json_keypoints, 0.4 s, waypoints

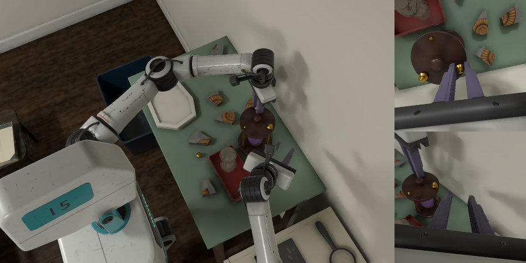R 579 29 269, 64 45 -63, 58 -82 0, 34. L 604 234 185, 0 0 -100, 6 100 0, 19. Base. Camera 235 -337 1370, 11 43 -89, 91 -40 -8
{"right": {"points": [502.7, -24.5, 345.0, 563.4, 51.2, 269.3, 594.8, 6.7, 269.6]}, "left": {"points": [603.8, 233.9, 304.8, 605.3, 253.7, 184.9, 603.2, 215.2, 184.7]}, "base": [0.0, 0.0, 0.000]}

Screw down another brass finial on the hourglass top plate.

{"right": {"points": [502.8, -24.7, 345.1, 563.5, 51.1, 269.5, 594.9, 6.6, 269.8]}, "left": {"points": [603.6, 232.8, 304.8, 605.5, 260.1, 185.0, 602.8, 206.6, 184.7]}, "base": [0.2, 0.0, 0.000]}
